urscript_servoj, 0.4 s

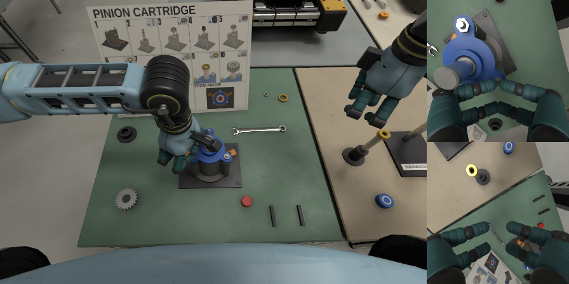R joints 93 78 -76 126 100 -103 -100, 372 -296 216, 1 1 -100, -86 51 0, 22, tips 19 -19 109, 19 19 109, -19 19 109, -19 -19 109. L joints 83 34 -89 125 -96 91 -119, 338 58 104, 0 0 -100, -86 51 0, 3, tips 19 9 109, 19 -10 109, -19 -5 107, -19 5 107. Torso joints 663. Base. Camera 120 -3 546, 49 -1 -87, -3 -100 0
servoj([1.6237, 1.3679, -1.3266, 2.1953, 1.7527, -1.7948, -1.7539]) # right
rq_move(206) # right
set_thumb([0.019, -0.019, 0.109]) # right
set_index([0.019, 0.019, 0.109]) # right
set_middle([-0.019, 0.019, 0.109]) # right
set_ring([-0.019, -0.019, 0.109]) # right
servoj([1.4548, 0.5878, -1.5538, 2.1789, -1.6807, 1.5818, -2.0839]) # left
rq_move(248) # left
set_thumb([0.019, 0.009, 0.109]) # left
set_index([0.019, -0.010, 0.109]) # left
set_middle([-0.019, -0.005, 0.107]) # left
set_ring([-0.019, 0.005, 0.107]) # left
set_torso([0.663])
set_base([0.000, 0.000, 0.0000])

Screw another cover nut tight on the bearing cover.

rq_move(207) # right
servoj([1.4355, 0.5988, -1.5407, 2.2124, -1.6912, 1.5966, -1.6242]) # left
rq_move(236) # left
set_thumb([0.019, 0.014, 0.109]) # left
set_index([0.019, -0.014, 0.109]) # left
set_middle([-0.019, -0.008, 0.107]) # left
set_ring([-0.019, 0.008, 0.107]) # left
set_base([0.000, 0.000, 0.0001])
